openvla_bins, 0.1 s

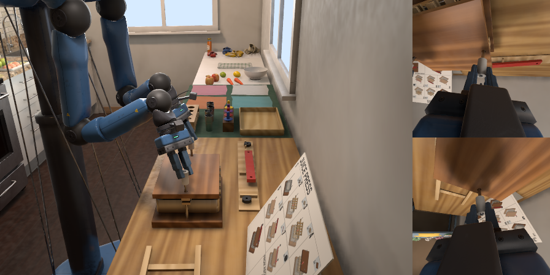R -64 104 1085, 34 94 -1, 77 -27 58, 20. L -54 6 1307, 48 86 15, 40 -37 84, 21. Base. Camera 709, -3 -92 -40

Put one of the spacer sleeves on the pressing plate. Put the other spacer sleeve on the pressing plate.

129 132 130 128 128 128 0 128 132 130 128 128 128 0 128 128 128
